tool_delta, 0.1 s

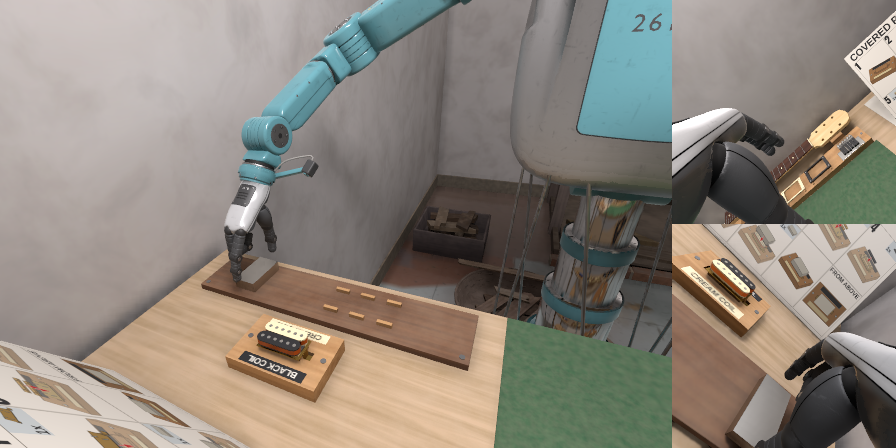R -169 362 540, 0 100 1, -47 1 -88, 57, tips 15 -2 125, 15 96 125, 6 43 74. L 295 -4 180, 0 100 0, 45 0 90, 96, tips 15 12 123, 21 -106 124, 4 -106 125. Base. Camera 414, -3 48 87, 100 7 0

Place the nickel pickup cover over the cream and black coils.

R500500502500500500499t500499500i500500500m500500500 B500500500
